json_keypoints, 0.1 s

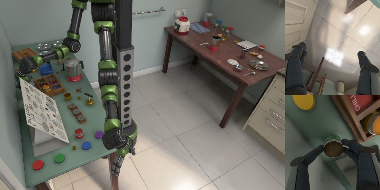R 595 -31 75, 1 0 -100, -93 37 0, 42, tips 0 -29 144, 12 30 146, -12 30 146. L 229 821 126, 6 13 -99, -89 -44 -11, 126, tips 0 75 145, 12 -74 147, -12 -74 147. Base. Camera 446 1270 1012, -40 -64 -66, -87 49 6
{"right": {"points": [594.3, -30.9, 195.0, 623.6, -42.1, 75.2, 566.5, -19.3, 74.9], "thumb": [0.0, -28.7, 144.4], "index": [11.5, 30.0, 146.3], "middle": [-11.5, 29.9, 146.3]}, "left": {"points": [222.8, 805.0, 244.8, 164.1, 789.2, 118.1, 294.7, 852.8, 134.0], "thumb": [0.0, 75.2, 145.4], "index": [11.5, -74.1, 146.5], "middle": [-11.5, -74.1, 146.5]}, "base": [0.0, 0.0, 0.000]}

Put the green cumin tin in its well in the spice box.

{"right": {"points": [559.1, -89.3, 221.9, 579.3, -102.2, 102.0, 540.1, -76.4, 101.8], "thumb": [0.0, -9.7, 139.0], "index": [11.5, 12.3, 141.5], "middle": [-11.5, 12.2, 141.5]}, "left": {"points": [222.6, 804.6, 245.1, 163.9, 788.9, 118.4, 294.5, 852.5, 134.3]}, "base": [0.1, 0.2, 0.000]}
